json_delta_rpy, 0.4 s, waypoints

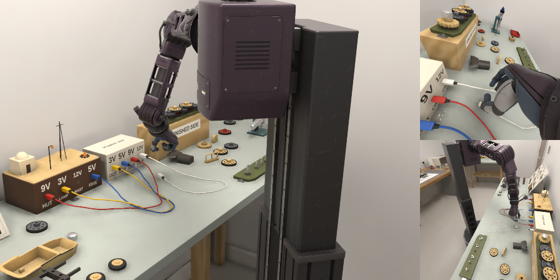R 133 -593 93, 25 -34 -91, -89 -46 -7, 9, tips 14 24 90, 15 55 91, 6 37 63, -9 34 55, -18 33 50. Base. Camera 323 968 664, -21 -92 -32, -98 22 2

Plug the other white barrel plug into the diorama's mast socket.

{"arm": {"position": {"x": -20.5, "y": 58.7, "z": -37.3}, "rotation": {"roll": -0.8, "pitch": 4.2, "yaw": -11.3}, "thumb": {"thumb_x": 0.0, "thumb_y": -0.1, "thumb_z": 0.0}, "index": {"index_x": -0.1, "index_y": -0.2, "index_z": 0.0}, "middle": {"middle_x": 0.0, "middle_y": 0.1, "middle_z": 0.2}, "ring": {"ring_x": 0.0, "ring_y": -0.1, "ring_z": 0.0}, "little": {"little_x": 0.6, "little_y": -0.2, "little_z": -0.5}}}
